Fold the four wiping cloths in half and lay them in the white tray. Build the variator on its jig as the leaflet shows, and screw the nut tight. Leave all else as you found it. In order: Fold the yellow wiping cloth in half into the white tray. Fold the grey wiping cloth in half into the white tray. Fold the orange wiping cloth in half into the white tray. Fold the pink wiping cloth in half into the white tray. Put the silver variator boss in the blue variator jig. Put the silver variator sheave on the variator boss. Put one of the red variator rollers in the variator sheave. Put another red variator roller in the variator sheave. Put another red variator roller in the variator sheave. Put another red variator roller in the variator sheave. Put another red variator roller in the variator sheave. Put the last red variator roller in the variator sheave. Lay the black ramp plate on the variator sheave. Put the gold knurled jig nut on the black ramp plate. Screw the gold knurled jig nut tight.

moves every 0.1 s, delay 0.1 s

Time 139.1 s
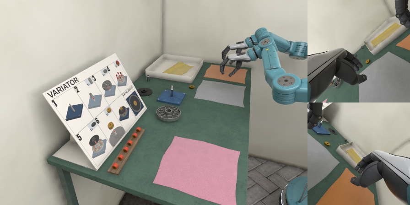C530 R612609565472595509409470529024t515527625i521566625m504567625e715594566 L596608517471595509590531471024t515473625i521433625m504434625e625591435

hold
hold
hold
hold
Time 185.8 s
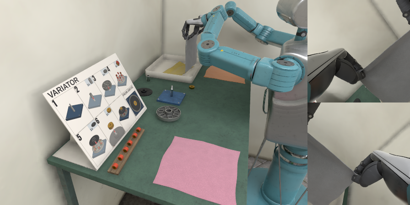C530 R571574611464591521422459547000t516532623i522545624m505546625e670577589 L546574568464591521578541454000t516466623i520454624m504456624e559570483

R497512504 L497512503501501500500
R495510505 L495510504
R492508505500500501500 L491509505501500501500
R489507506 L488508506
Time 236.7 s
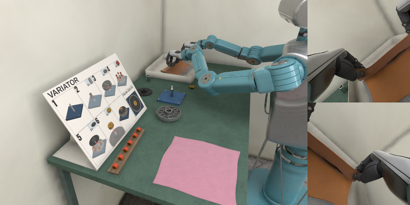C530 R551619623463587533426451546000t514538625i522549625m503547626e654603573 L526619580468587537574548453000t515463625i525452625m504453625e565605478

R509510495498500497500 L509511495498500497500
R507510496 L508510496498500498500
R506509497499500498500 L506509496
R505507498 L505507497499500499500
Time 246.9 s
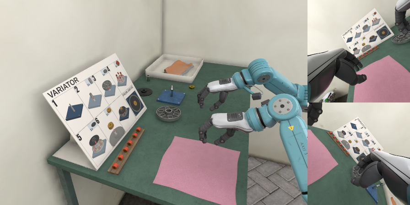C530 R550607431472595514406470516024t515527624i521566625m504566625e649603436 L543607382474595519594530482024t515473624i521433625m504434625e592604305

hold
R501501498t500499500i500502500m500502500 L501501498t500501500i500499500m500499500
R503503496499501499500t500493500i500508500m500508500 L502503496499501499500t500507500i500494500m500493500
R505505493t500487500i500513500m500513500 L503505493t500512500i500488500m500488500
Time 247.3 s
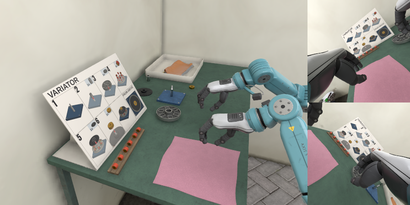C530 R551607430472595514406470516026t515526624i521567625m504567625e649603436 L543608381474595519594529482025t515473624i521433625m504433625e592605305

R507506490499501498500t500483500i500517500m500517500 L504506491499502499500t500517500i500484500m500483500
R509508488499502497500t500482500i500518500m500518500 L505508489498502498500t500518500i500482500m500482500
R509509487498502497500t500481500i500518500m500518500 L505509488497502497500t500519500i500482500m500482500
R509509487498502498500t500482500i500518500m500518500 L505509488497502497500t500519500i500482500m500482500
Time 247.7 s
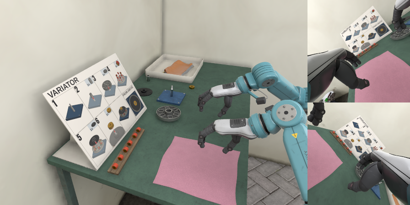C530 R554610426475596513406473519064t515508624i521587625m504587625e650605435 L545611377477596517594527479062t515491624i521414626m504414626e592607301

R510509486498502498500t500483499i500516499m500516500 L506509488498503498500t500518499i500486500m500482500
R510509486499502497500m500511500 L506509487498503498500i500491499
R509509486499502497500 L506508487498502498500i500495499e496501485
R509509486498502497500 L506509488498502497500e493496482
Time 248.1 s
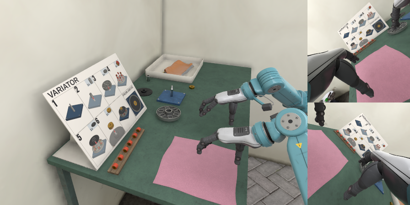C530 R558614420478597511405476522096t515489623i521604625m504605625e651608434 L548614372480597515594523475096t515511623i521397625m504394626e592610297

R510509486498502497500 L506508488497503497500e493494481
R510509487498502497500 L506509488497503497500e494495482
R510509487498503497500 L505508488498502498500e496499484
R509509487499503497500 L505509488498502498500
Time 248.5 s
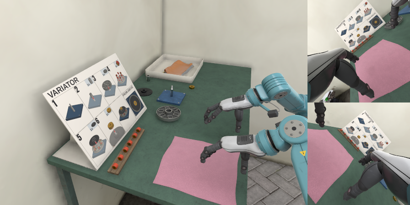C530 R562618414483598509405481526096t515488623i521604625m504606625e651610432 L550618366484598512594519470096t515512623i521396625m504394626e589609289

R509509486499502497500 L506509487498502497500
R510509486498502497500 L506509487498502497500
R510509486498502498500 L506509488498503497500
R510509487498502498500 L506509488497503498500
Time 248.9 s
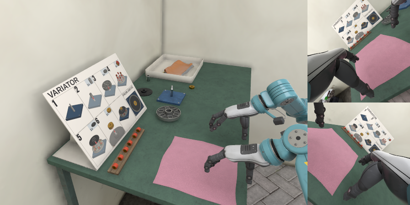C530 R567622408487599507406485530096t515488623i521604625m504606625e651613430 L553622361488599510593515467096t515512623i521396625m504394626e589611283

R510509487498502497500 L506509487497502498500
R510509487499502497500 L506509487498502498500
R509509486499502497500 L505509488498503497500
R509509486498502497500 L505509488497503497500
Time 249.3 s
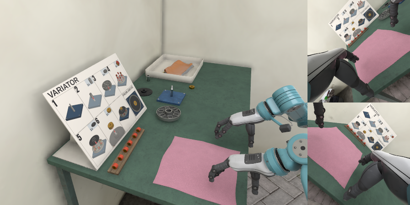C530 R571626402490599505406489533096t515488623i521604625m504606625e651616428 L555626355491599507592511463096t515512623i521396625m504394626e590613278

R509509487498502497500 L506509488498502498500
R509508488499502498500 L505507489498502498500
R508507489499502498500 L504507490498502498500
R506505492 L503505493
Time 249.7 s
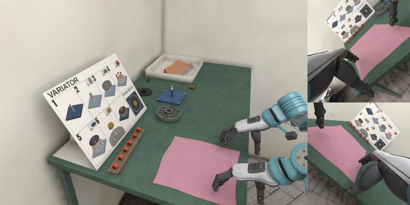C530 R575629396494600503407493536096t515488623i521604625m504606625e651619425 L558629350494600503591507459096t515512623i521396625m504394626e591614273

R504504495499501499500 L502504495499501499500
R502502497
hold
hold
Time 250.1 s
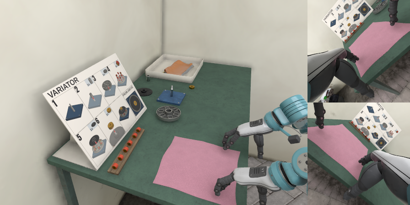C530 R576631394495600502407495537096t515488623i521604625m504606625e651620424 L558631348495600502591505458096t515512623i521396625m504394626e591615271

hold
hold
hold
R499500501
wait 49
R500501500 L500501500
R500503500 L499503501500499500500
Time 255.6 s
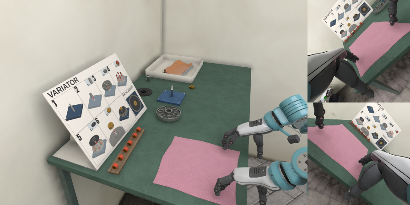C530 R576631395495600502407495537096t515488623i521604625m504606625e651620424 L558631348495600502591505458096t515512623i521396625m504394626e591615271

R500506501 L499506501
R500508502500499499500 L499507501500499500500
R500508503 L499508501500499500500
R500508502 L499508501500499500500
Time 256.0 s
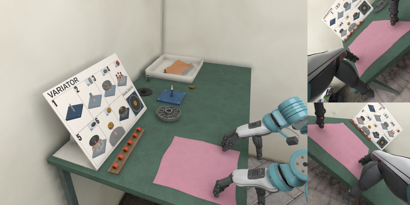C530 R576633395496600502407495537096t515488623i521604625m504606625e652621424 L558633349495600502591505459096t515512623i521396625m504394626e592616271

R501506502 L499506501500499500500
R501504501 L499504501
R500502501
hold
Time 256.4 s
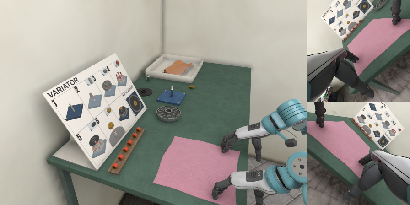C530 R576635396496600502407495537096t515488623i521604625m504606625e654622424 L557636349495600502592505460096t515512623i521396625m504394626e592617271

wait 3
R500501500 L500501500
L500502500
L500502500
R499502500 L500502500m500500499
hold
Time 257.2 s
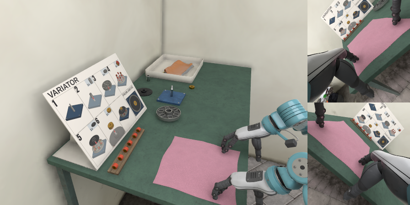C530 R576636396495600502407495537096t515488623i521604625m504606625e654622424 L557636349495600502592505460096t515512623i521396625m504393625e593617271

R501502500 L501502500
R506502498 L506502498m500501500
R511502496 L511502496i500498499
R513502495 L513502495i500498499m500503501
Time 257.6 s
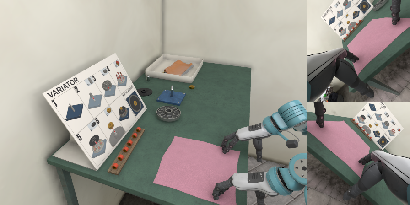C530 R578636395495600502407495537096t515488623i521604625m504609625e654623424 L559636348495600502592506460096t515512623i521395625m504391624e593618271

R514502494 L514502495
R514502494m500496501 L514502495i500497499
R514502495m500495501 L514502495m500504502
R514502495m500494501 L514503494m500505502
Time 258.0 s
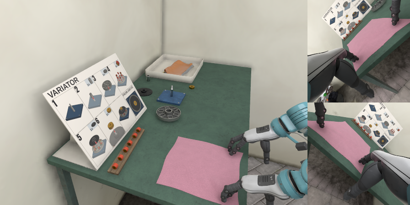C530 R583636393495600502407494537096t515488623i521605625m504611624e657625425 L565636346494600503592506460096t515512623i521395624m504391624e594619269

R513502495i500502499m500493501 L512503495m500507502
R508502497m500492502 L508502497i500501500m500509502
Rm500492502 Lm500510502
Ri500503499m500492502 Lm500511502
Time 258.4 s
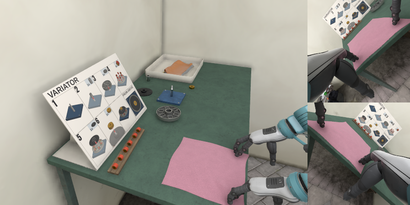C530 R587636392495600502407494537096t515488623i521604625m504609625e659626425 L568636345494600503592506460096t515512623i521395624m504389625e595620267

Lm500511502
Rm500491502 Li500497499
Ri500501500 Lm500510501
R502503499m500490502 L503503499i500496499m500510501
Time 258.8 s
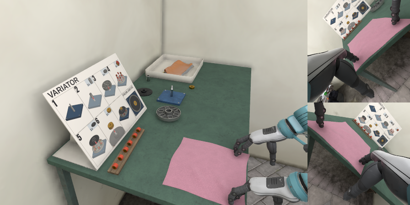C530 R587636392494600502407494536096t515488623i521607624m504609625e659626425 L568636345494600503592507460096t515512623i521396625m504392625e595620267

R507503497 L508503497i500498499m500511501
R511503495m500490501 L512503495
R513503495 L515503494
R513503495m500489501 L515503494
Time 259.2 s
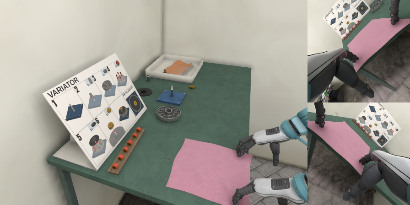C530 R590636390494600502407494537096t515488623i521606624m504607625e660627425 L571636344494600503591507460096t515512623i521394624m504394625e596621266

R514503495 L515503494
R513503495 L514503495m501509502
R508503496m500491502 L509503497
hold
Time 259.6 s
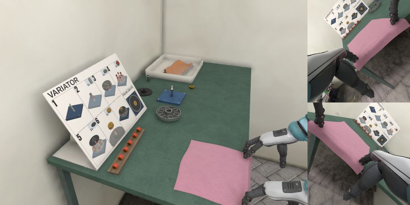C530 R594636389494600502407494536096t515488623i521606624m504606625e661628425 L577636341494600503592507460096t515512623i521394624m504394625e597623265

hold
hold
hold
hold
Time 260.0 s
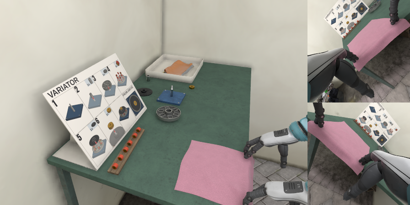C530 R594636388494600503407494537096t515488623i521606624m504606625e661628424 L577636341494600503592507460096t515512623i521394624m504393625e598623265

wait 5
Lm500510502
hold
hold
Lm500510501
hold
hold
hold
hold
Rt500502501i500497501m501492502 Lt500497501i500502501m500509501
R501503499500500500500t500510501i500491501m500498500 L501503499500500500500t500491501i500510501m500502500
R502503499501500503500m500499500 L501503499501500502500m500501500
R502503499502500506500t500507501i500494501m500499500 L500503499502499505500m500499500
R501502500503500508500t500505500i500495500m500499500 L499502500503499508500t500495500i500504500
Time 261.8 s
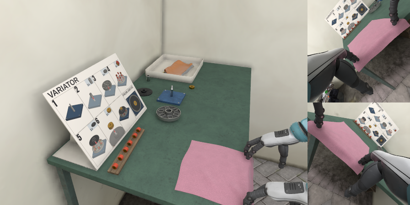C530 R595636388492600504407491537091t515496624i521598625m504606625e662629425 L577636341492600504591509460091t515504624i521402625m504394625e598623264

R500501500504500511500t500505501i500496501m500497501 L498501500504499511500t500496501i500504501m500504501
R500501500504500513500t500502500i500499500m500498500 L498501501505499513500t500497500i500502500m500503500
R500501500505500513500i500499500m500493500 L499501501506500513500t500499500i500501500m500508500
R500501500505500513500m500489500 L499501501506500513500m500511500
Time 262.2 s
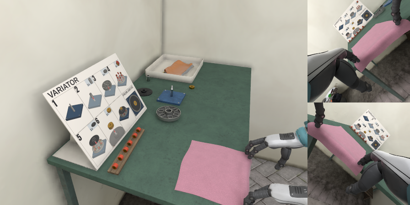C530 R594637389476597509410475536083t515501625i521594626m504604626e668631427 L576637341477597509589525463083t515500625i521407625m504396626e600625261

R500502500505500514500t500506500i500497500m500499500 L498502500505499514500t500494500i500505500m500502500
R499503500505500514500t499500500i500499500m500499500e515503506 L499502501505499514500t499500500i500500501m500501500
R499503500505500514500t500499500m500497500 L499503501505500513500i500499500m500500499
R499503500505500514500i500501500 L499503500506500513500t500503500m500505500e508503489
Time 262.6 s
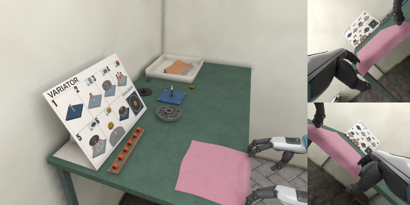C530 R593637389458589517417455533077t515503625i521592626m504599626e674633429 L575637342458589517582545466076t515497625i521409625m504402625e604628256

R499504500505500513500 L498503500506500514500
R499504501505500513500 L498504500505500514500
R498504501505500514500 L498505501505500514500
R498504501505500514500 L499504501505499513500
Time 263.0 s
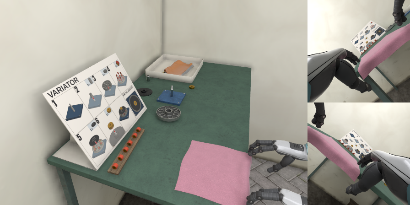C530 R592638389441577524428437529078t515500625i521593626m504594626e680634429 L573638343441577524572564471077t515499625i521407625m504407625e608629252

R498504500505500514500e507501501 L498504501505499513500
R497504501505500514500 L498504501505500514500
R496503502505500513500 L497504501505500514500
R496504502505500513500 L497503501506500514500e503502500
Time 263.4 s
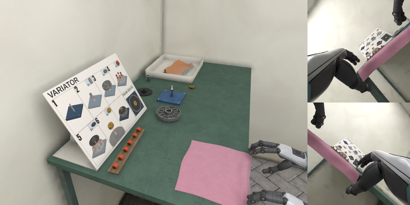C530 R591639390427561529443421523078t515500625i521593626m504594626e683635430 L572639343427562529557579477077t515499625i521407625m504407625e612632250

R496503502505500514500 L496503501506500513500
R495502501505500514500 L495503502505500513500
R494501502505500513500 L494502503505500514500
R493501503505500513500 L492501503505500514500
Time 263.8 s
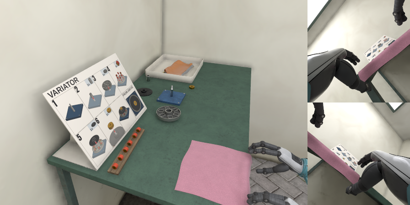C530 R589639391416543533460410516078t515500625i521593626m504594626e685636428 L570639344416544533541590484077t515499625i521407625m504407625e613633251

R492501503505500512500 L492500503504500512500
R492500502504500511500 L493500503504500510500
R494500502503500508500 L494500502503500508500
R496500502502500505500 L495500501502500505500
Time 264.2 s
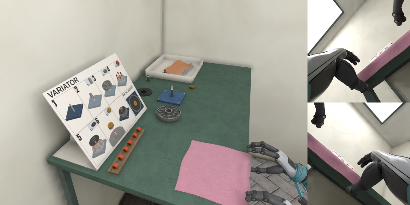C530 R585639392410525536477403509078t515500625i521593626m504594626e682637426 L567639345410525536523597491077t515499625i521407625m504407625e614634254

R498500501501500503500 L498500500501500503500
hold
L500500500
hold
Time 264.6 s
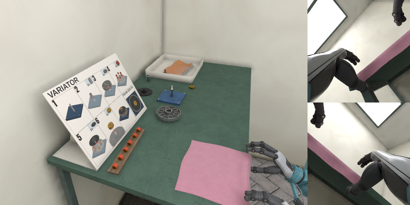C530 R584638392409519536482402507078t515500625i521593626m504594626e681637425 L566639346409519536518598493077t515499625i521407625m504407625e613635256

Rt500502500i500499500m500498500 Lt500498500i500503500m500503500
Rt500504500i500497500m500495500 Lt500496500i500506500m500505500
Rt500504500
Rt500504500i500496500m500495500 Lt500496500i500506500m500505500
Rt500504500i500497500m500495500 Lt500496500i500506500m500505500
Rt500504500i500496500m500495500 Lt500496500i500506500m500505500
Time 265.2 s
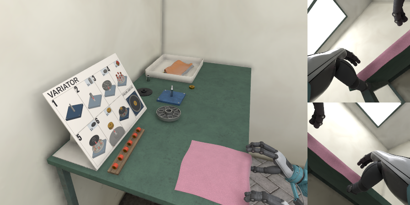C530 R584638392409519536482402507070t515504625i521590626m504589626e681637425 L566639346409520536518598493068t515496625i521413625m504412625e613635256

Rt500504500i500497500m500495500 Lt500496500i500505500m500505500
Rt500504500i500496500m500495500 Lt500496500i500505500m500505500
Rt500504500i500496500m500495500 Lt500496500i500505500m500505500
Rt500504500i500496500m500494500 Lt500496500i500505500m500505500
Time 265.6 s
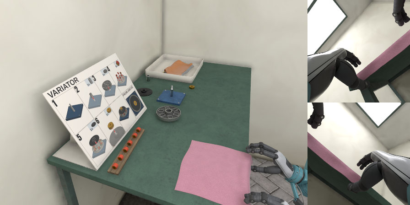C530 R584638392409519536482402507060t515509625i521586626m504583626e681637425 L566639346409520536518598493057t515491625i521420625m504418625e613635256

Rt500504500i500496500m500494500 Lt500496500i500505500m500505500
Rt500504500i500495500m500494500 Lt500496500i500505500m500505500
Rt500504500m500494500 Lt500496500i500505500m500505500
Rt500504500i500495500m500494500 Lt500496500i500505500m500505500
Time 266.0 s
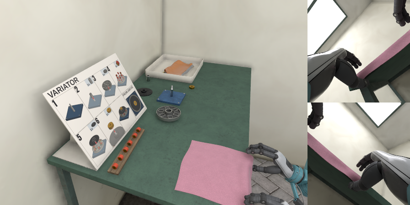C530 R584638392409519536482402507050t515513625i521581626m504576626e681637426 L566639346409520536518598493046t515487625i521426625m504424625e613635256

Rt500504500i500495500m500494500 Lt500495500i500505500m500505500
Rt500504500i500494500m500494500 Lt500495500i500505500m500505500
Rt500504500i500494500m500494500 Lt500495500i500505500m500505500
Rt500505500i500494500m500494500 Lt500495500i500505500m500505500
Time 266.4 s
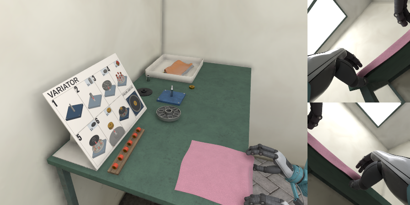C530 R584638392409519536482402507039t515518625i521575626m504568626e681637426 L565639346409520536518598493035t515481625i521432625m504430625e613635256

Rt500505500i500494500m500494500 Lt500495500i500505500m500505500
Rt500500499i500494500m500494500 Lt500494500i500505500m500505500
Rt500499500i500494500m500494500 Lt500499500i500505500m500505500
Ri500494500m500494500 Li500505500m500505500
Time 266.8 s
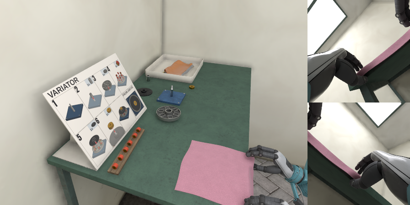C530 R584639392409520536482402507029t515520625i521567626m504561626e681637425 L566639346409520536518598493025t515477625i521438625m504436626e613635256

Ri500493499m500494499 Li500505500m500506500
Ri500493500m500494500 Li500505500m500506500
Ri500494500m500494500 Li500505500m500506500
Ri500495500m500493499 Li500505500m500506500
